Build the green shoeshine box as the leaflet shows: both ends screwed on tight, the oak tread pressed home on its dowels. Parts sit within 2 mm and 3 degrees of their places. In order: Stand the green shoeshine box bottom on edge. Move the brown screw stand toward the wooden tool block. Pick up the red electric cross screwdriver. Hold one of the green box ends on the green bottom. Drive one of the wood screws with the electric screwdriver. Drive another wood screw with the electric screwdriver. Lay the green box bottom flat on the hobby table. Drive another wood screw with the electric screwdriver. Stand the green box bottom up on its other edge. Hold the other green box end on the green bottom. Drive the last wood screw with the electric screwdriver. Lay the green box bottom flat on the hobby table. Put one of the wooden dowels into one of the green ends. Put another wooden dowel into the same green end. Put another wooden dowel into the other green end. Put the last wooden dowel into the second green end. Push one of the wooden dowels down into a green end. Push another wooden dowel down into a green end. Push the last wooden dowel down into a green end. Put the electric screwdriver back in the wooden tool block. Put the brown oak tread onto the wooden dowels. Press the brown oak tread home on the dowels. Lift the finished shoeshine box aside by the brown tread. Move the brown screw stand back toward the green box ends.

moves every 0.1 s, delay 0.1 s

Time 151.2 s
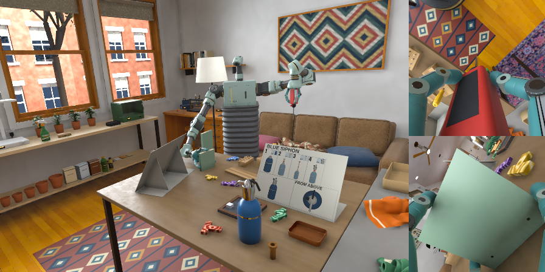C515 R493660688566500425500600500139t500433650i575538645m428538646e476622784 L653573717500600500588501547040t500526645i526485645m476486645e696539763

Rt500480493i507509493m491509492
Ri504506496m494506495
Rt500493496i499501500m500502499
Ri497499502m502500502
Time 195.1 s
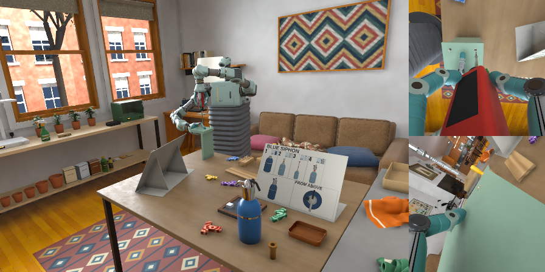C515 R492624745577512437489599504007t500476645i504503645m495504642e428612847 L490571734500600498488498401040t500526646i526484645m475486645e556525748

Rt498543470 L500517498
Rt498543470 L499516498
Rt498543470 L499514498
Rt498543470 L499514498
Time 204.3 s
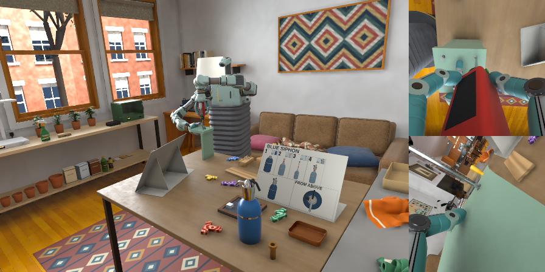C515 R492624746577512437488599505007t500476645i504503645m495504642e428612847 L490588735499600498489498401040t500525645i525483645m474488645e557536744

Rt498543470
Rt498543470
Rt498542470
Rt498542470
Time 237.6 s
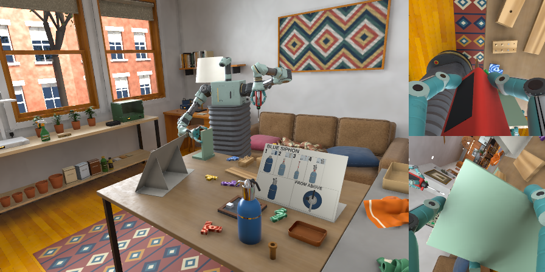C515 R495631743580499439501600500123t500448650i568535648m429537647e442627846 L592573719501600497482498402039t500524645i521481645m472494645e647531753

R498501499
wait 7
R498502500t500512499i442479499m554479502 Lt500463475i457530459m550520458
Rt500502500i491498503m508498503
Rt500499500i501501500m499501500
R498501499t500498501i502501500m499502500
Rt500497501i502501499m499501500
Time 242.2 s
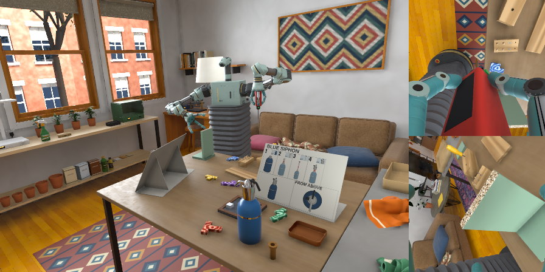C515 R484610752566557451455582534142t500410642i579545641m422545641e416586843 L592573719501600499482499402039t500524645i521481645m472494645e647531753

R479471514532515518500
R481481515532525505500i504502497m496502497 L498500499501500500500
R482488514531532497500
R482492514529536494500
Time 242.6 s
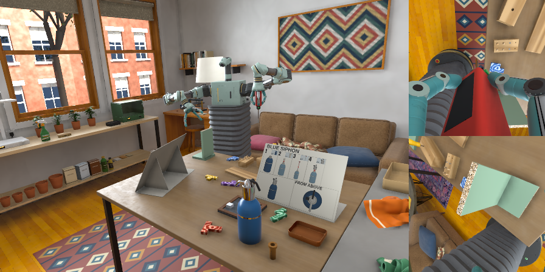C515 R477602758547580464456557570142t500404638i583548638m417548638e415569837 L592573719500600500482500402039t500524645i521481645m472494645e647531753

R482494515528538494500
R482496516527540494500
R481498517525541495500
R480499518524542495500
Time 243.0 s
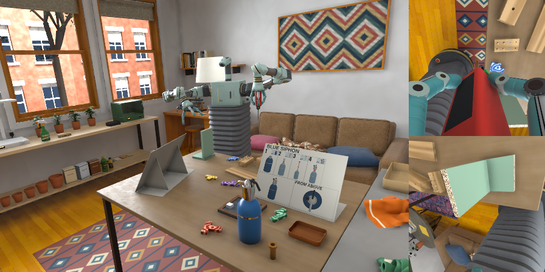C515 R471600763538588471497532595142t500404638i583548638m417548638e414564838 L592573719500600500482500402039t500524645i521481645m472494645e647531753

R478500519523542496500
R478501520522542497500
R478501520521543498500
R478502520520544499500
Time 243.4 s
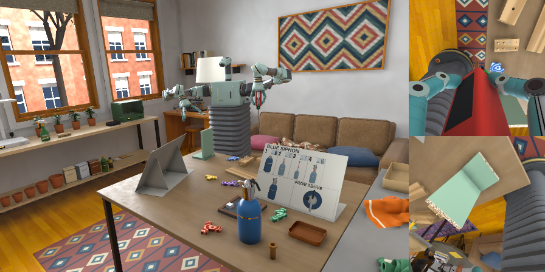C515 R464600770528593478544508590142t500404638i583548638m417548638e413561840 L592573720500600500482500402039t500524645i521481645m472494645e647531753

R478501520519544500500
R478502520518545501500
R478502520517545502500
R478502519515545503500
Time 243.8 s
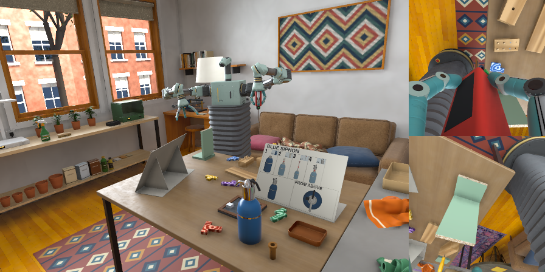C515 R456600777518597486582493557142t500404638i583548638m417548638e412558843 L592573719500600500482500402039t500524645i521481645m472494645e647531753

R478501520514546504500
R478502520513546505500
R478502520512546506500
R480502518510542506500
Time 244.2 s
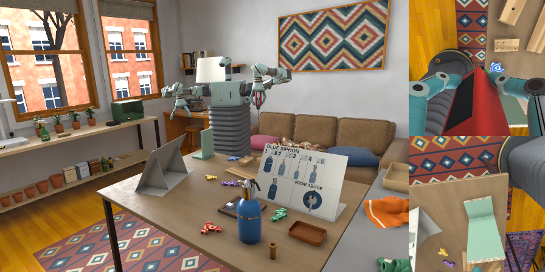C515 R449600784507600494600493506142t500404638i583548638m417548638e411556845 L592573719500600500482500402039t500524645i521481645m472494645e647531753

R483501515508535506500
R488501510505525505500
hold
R496502501501506501500
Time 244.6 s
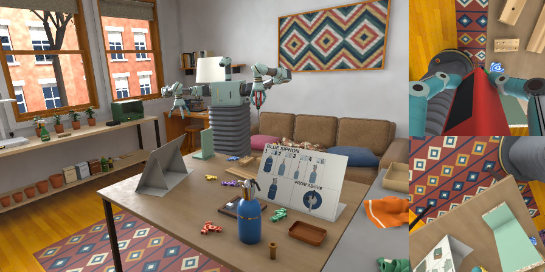C515 R445600788500600500596500473142t500404638i583548638m417548638e411555847 L592573720500600500482500402039t500524645i521481645m472494645e647531753

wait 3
R499501499
hold
hold
R499500499
hold
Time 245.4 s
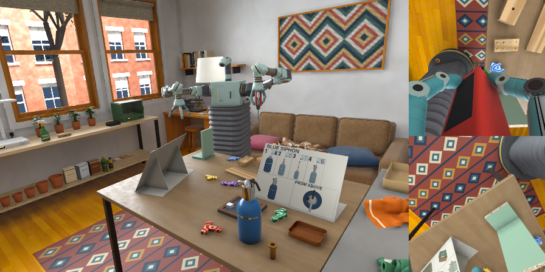C515 R444600789500600500596500472142t500404638i583548638m417548638e411555847 L592573720500600500482500402039t500524645i521481645m472494645e647531753

hold
hold
hold
B502503503
B507507509
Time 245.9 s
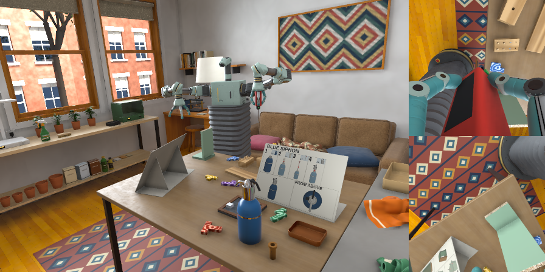C515 R445600788500600500596500472142t500404638i583548638m417548638e411555846 L592573720501600500482500402039t500524645i521481645m472494645e647531753

B512513516
B517518523
B522524529
B526529535
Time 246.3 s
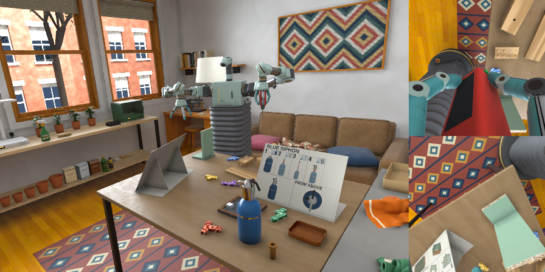C515 R452600773500600500598499478142t500404638i583548638m417548638e416555828 L603573713501600500488500401039t500524645i521481645m472494645e657531750

B530534541
B534538546
B537542551
B540546555
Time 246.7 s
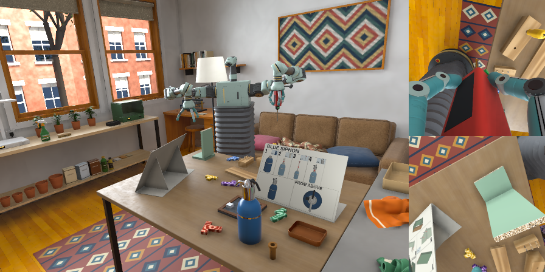C515 R472600741500600500600500491142t500404638i583548638m417548638e428555792 L630573702501600500501500400039t500524645i521481645m472494645e678531746

B543549559
B545552562
B546554565
B548556567
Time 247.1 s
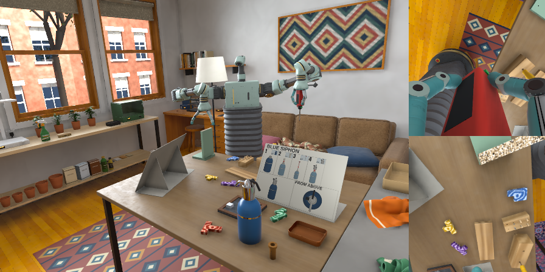C515 R506600703500600501600500508142t500404638i583548638m417548638e453555746 L668573691501600500518500402039t500524645i521481645m472494645e707531744

B550557571
B550557570
B548557568
L496498501500500500500 B547556566
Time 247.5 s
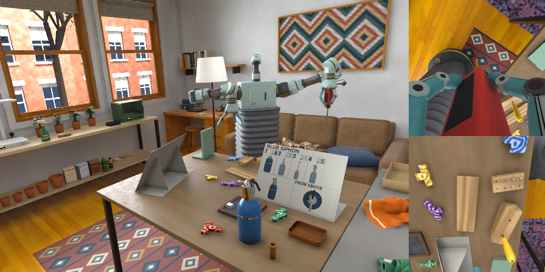C515 R551600668500600500596500528142t500404638i583548638m417548638e489555701 L712573690501600500538500408039t500524645i521481645m472494645e740531750

L500501499 B546556565
B545554563
B544551560
B542548557
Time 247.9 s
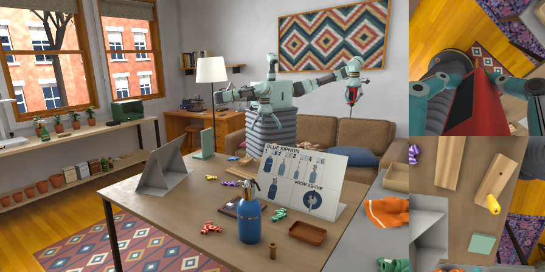C515 R600601644499600501589500546142t500404638i583548638m417548638e530555666 L755575695499600501555501416039t500524645i521481645m472494645e769531760

B539545553
B535540548
B531535543
B527531539
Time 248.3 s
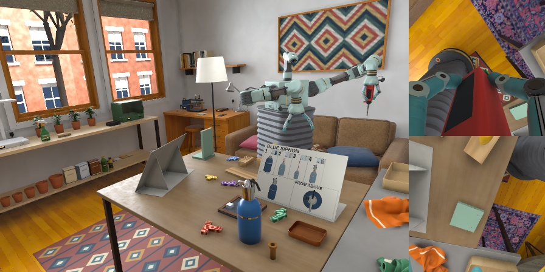C515 R637600633500600500582500558142t500404638i583548638m417548638e564555646 L782573706500600500566500425039t500524645i521481645m472494645e789530771

B524527533
B520522526
B515516519
B509510513
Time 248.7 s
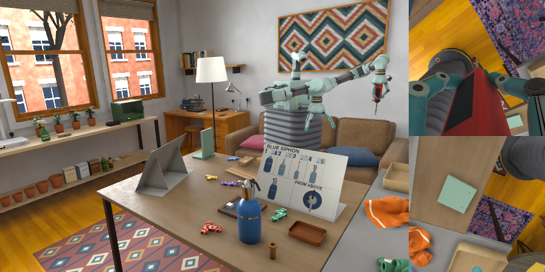C515 R661600628499600500577500564142t500404638i583548638m417548638e587555635 L800574713499600500572501430039t500524645i521481645m472494645e800530779

B504505506
hold
hold
hold
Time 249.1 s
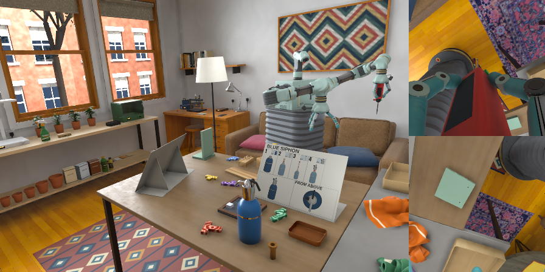C515 R662600628500600500576500565142t500404638i583548638m417548638e589555634 L800573714500600500573500431039t500524645i521481645m472494645e802530780

hold
hold
hold
hold
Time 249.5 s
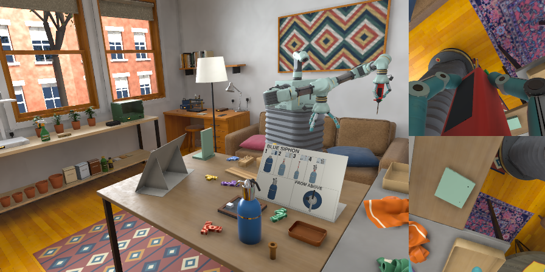C515 R663600628500600500576500565142t500404638i583548638m417548638e590555634 L801574714500600500573500431039t500524645i521481645m472494645e802530780

hold
hold
hold
hold
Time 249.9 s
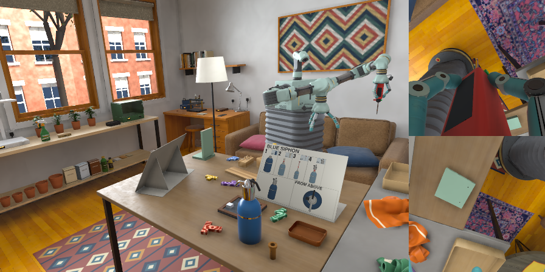C515 R663600628500600500576500565142t500404638i583548638m417548638e590555634 L801573714500600500573500431039t500524645i521481645m472494645e802530780

R498511496 L498500501
R498523491
R497540484
R497552478
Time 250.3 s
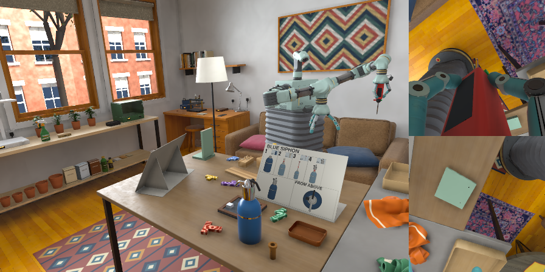C515 R663606626500600500576500565142t500404638i583548638m417548638e590558634 L801573714500600500573500431039t500524645i521481645m472494645e802530780

R497560474
R497564473
R497565473
R497564474
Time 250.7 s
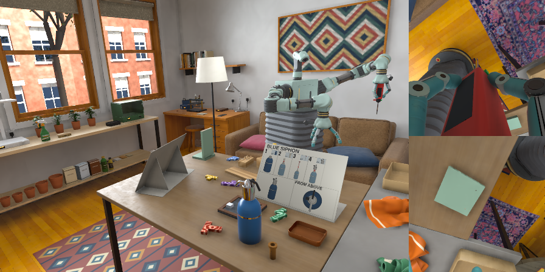C515 R662626617500600501576500565142t500404638i583548638m417548638e591568634 L801573714500600500573500431039t500524645i521481645m472494645e802530780

R498564474
R498564473
R497564473
R497563474
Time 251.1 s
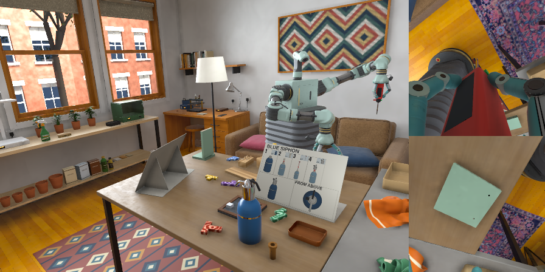C515 R663647608500600501576499565142t500404638i583548638m417548638e595579634 L801573714500600500573500431039t500524645i521481645m472494645e802530780

R497554478
R498543483
R498526489
hold
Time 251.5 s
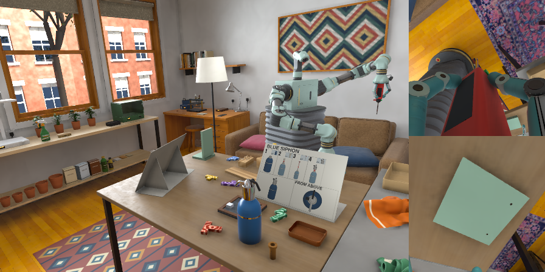C515 R662662602500600501576500565142t500404638i583548638m417548638e600587635 L801573714500600500573500431039t500524645i521481645m472494645e802530780

R499504498
hold
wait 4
R497501502
hold
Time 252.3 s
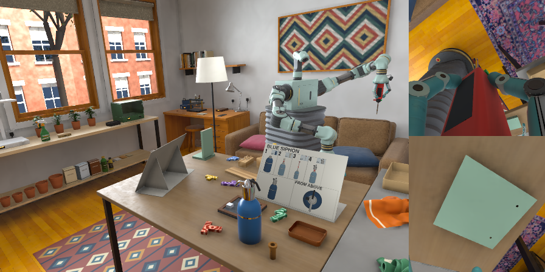C515 R662663601500600500576500565142t500404638i583548638m417548638e601587635 L801573714500600500573500431039t500524645i521481645m472494645e802530780

hold
hold
hold
R500512500
R500523500
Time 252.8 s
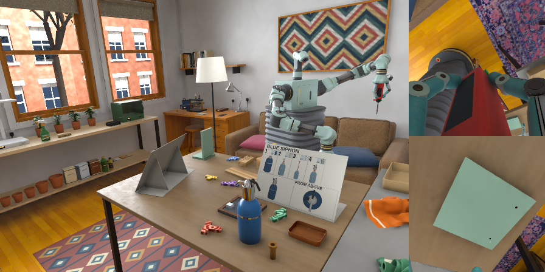C515 R662663601500600500576500565142t500404638i583548638m417548638e600587635 L801573714500600500573500431039t500524645i521481645m472494645e802530780

R501532501499500500500
R500533500
R500525500
hold
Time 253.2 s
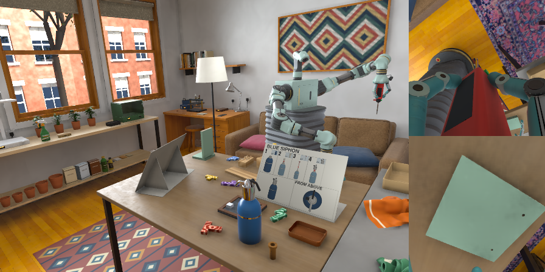C515 R662672601500600500576500565142t500404638i583548638m417548638e603593637 L801573714500600500573500431039t500524645i521481645m472494645e802530780

R499505500
Rt500506504i496498504m505497504
Rt500513508i489494508m512493508
Rt500513508i488493508
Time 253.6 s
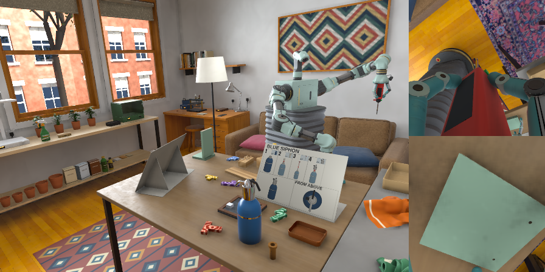C515 R663674601500600499576501565142t500407640i582547640m419547640e603594637 L801573714500600500573500431039t500524645i521481645m472494645e802530780

Rt500511504i487493505m511494505
Rt500507502i488493503m502499501
Rt500505501i501501500m498501499
Rt500503500m498502499
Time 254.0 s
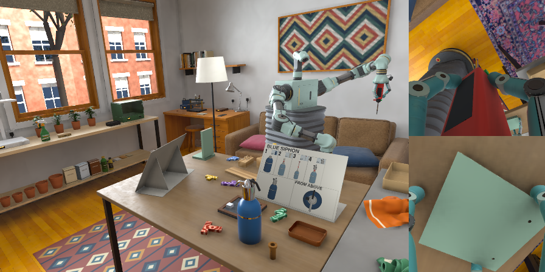C515 R663674601500600499576501565142t500420646i570539646m427541645e603594637 L801573714500600500573500431039t500524645i521481645m472494645e802530780

Rt500505500
Rt500509500
Rt500506500i498499501m501500500
Rt500508503i481489507m517491507
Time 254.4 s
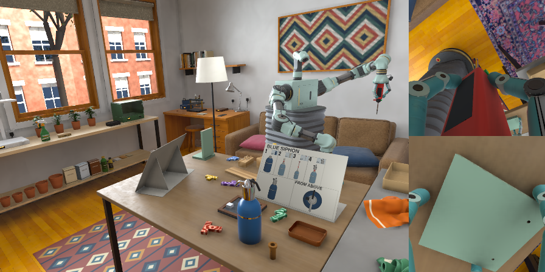C515 R662674601500600499576501565142t500429647i573542645m425543644e603594637 L801573714500600500573500431039t500524645i521481645m472494645e802530780

Rt500525503i456475506m542476508
Rt500544498i433462495m566463499
Rt500548494i427463489m572463493
hold
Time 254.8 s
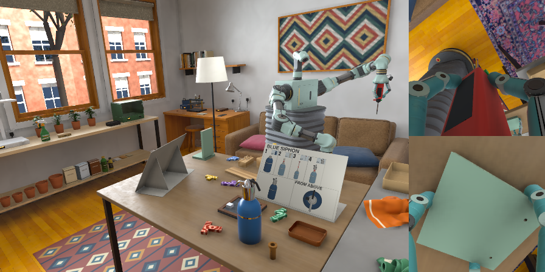C515 R663674601500600499576501565132t500435649i568534648m428536646e603593637 L801573714500600500573500431039t500524645i521481645m472494645e802530780

hold
hold
Rm572465492 Lm551520457
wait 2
R499496501i428466488
R499488501
R499475502501498497500
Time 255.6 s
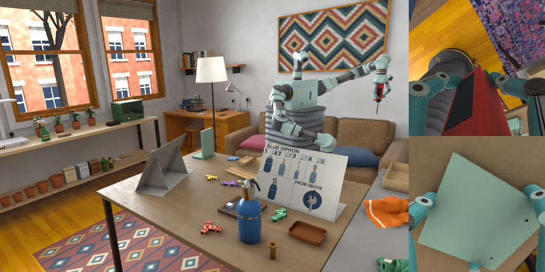C515 R662673601499600499576501565130t500437650i568534648m428537646e603593637 L801573714500600500573500431039t500524645i521481645m472493645e802530780

R500464503500494495500i427467488m573465492
R499458505499484489500
R500457508497473482500
R499458510494465477500
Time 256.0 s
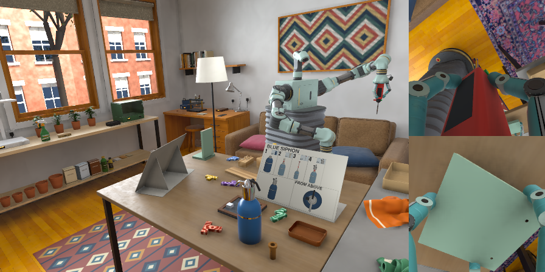C515 R663662602507600499569496572130t500437650i567534648m428537646e595587637 L801573714500600500573500431039t500524645i521481645m472493645e802530780

R500458511491462475500
R500458511488462475500i426468488m573466492
R500458511486463475500
R501458511483464475500
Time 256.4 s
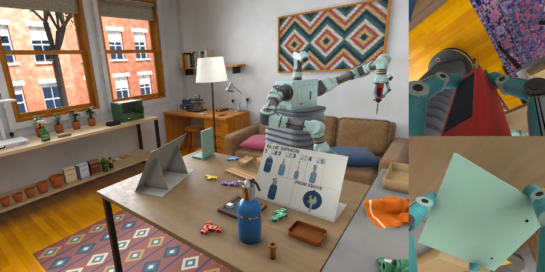C515 R664648606534594498531491595130t500437650i567534648m428537646e579583642 L801573714500600500573500431039t500524645i521481645m472493645e802530780

R501458511481465475500
R500458511478467475500
R500458511476468475500t500544493i426469487m574465491
R500459511473470475500
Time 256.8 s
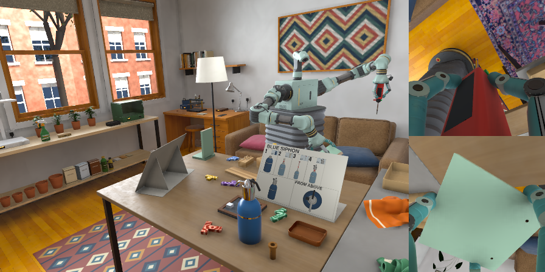C515 R666633610560580498491509599130t500437650i567534648m428537646e567579649 L801573714500600500573500431039t500524645i521481645m472493645e802530780

R500459511471472476500
R500460511469475476500
R500460511467477476500
R499460511466479476500t500543494i425469488m574466492
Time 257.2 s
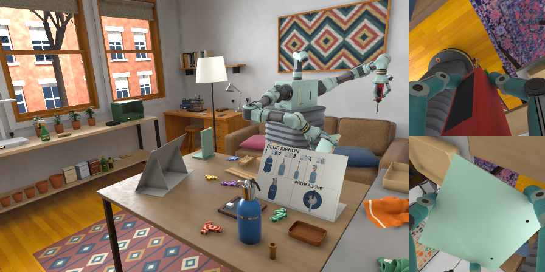C515 R667619613580559498469545584130t500438650i567535648m428537646e559577655 L801573714500600500573500431039t500524645i521481645m472493645e802530780

R499460511464481476500
R498461511463484476500
R499461512462486476500
R500461512461489476500
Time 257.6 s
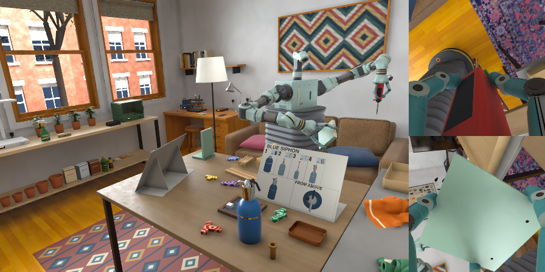C515 R668604617594534498472581551130t500438650i567535648m428537646e554579661 L801573714500600500573500431039t500524645i521481645m472493645e802530780

R501461512461492476500
R500467510466495479500
R499474508473497483500
R498484504483499489500t500541494i424469487m574467492
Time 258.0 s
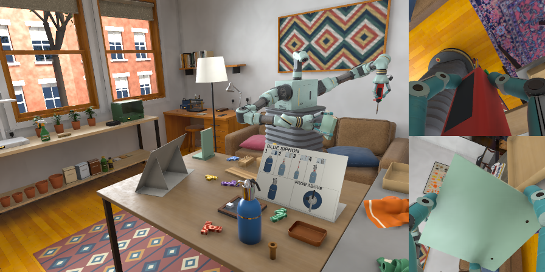C515 R670592620600510498491598516130t500438650i567535648m428537646e553586665 L801573714500600500573500431039t500524645i521481645m472493645e802530780

hold
hold
hold
hold
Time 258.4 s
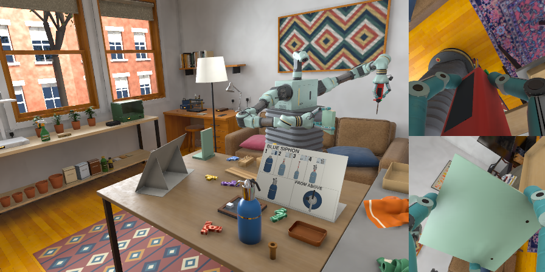C515 R670588621600500498500600501130t500438650i567535648m428538646e554592667 L801573714500600500573500431039t500524645i521481645m472493645e802530780

hold
hold
R496501501
hold
hold
R496502501t500540495m575468492
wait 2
Ri424470487
hold
B496497496
B489492489
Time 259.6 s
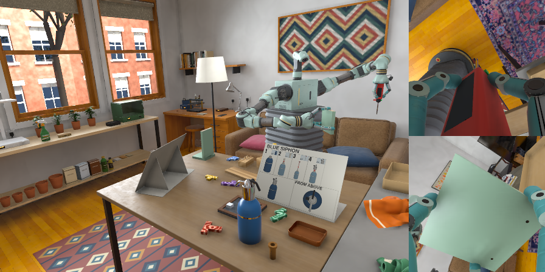C515 R670588621600500498500600501130t500438650i567535648m428538646e553591667 L801573714500600500573500431039t500524645i521481645m472493645e801530780

R495501502 B480487481
Rt500539495i424471487 B472482473
B465477466
R493501503 B458472459
